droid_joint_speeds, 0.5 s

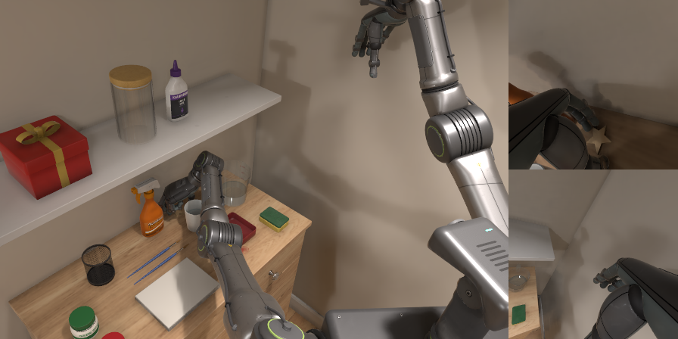R joints 124 12 31 15 -115 22, 710 -13 1511, 0 0 -100, 100 0 0, 114, tips 18 -13 147, 25 124 148, 5 125 149, -15 125 145, -33 123 122. L joints 65 24 32 -16 -96 88, 836 496 871, 4 -2 -100, 8 -100 2, 51, tips 18 -22 148, 28 -90 149, 7 -90 149, -12 -48 79, -26 -46 71. Torso joints 677. Camera -246 383 1885, 79 -11 -60, -8 -99 8

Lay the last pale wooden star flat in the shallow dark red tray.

[0.00, 0.00, 0.00, 0.00, 0.00, 0.00, 0.00, 0.000, 0.000, 0.000, 0.000, 0.000, 0.000, 0.000, 0.000, 0.000, 0.000, 0.000, 0.000, 0.000, 0.000, 0.000, 0.02, 0.00, -0.04, -0.01, 0.03, 0.01, 0.65, 0.000, -0.012, -0.002, 0.000, 0.009, -0.001, 0.000, 0.008, -0.002, 0.000, 0.000, -0.008, 0.001, -0.002, -0.005, 0.000]
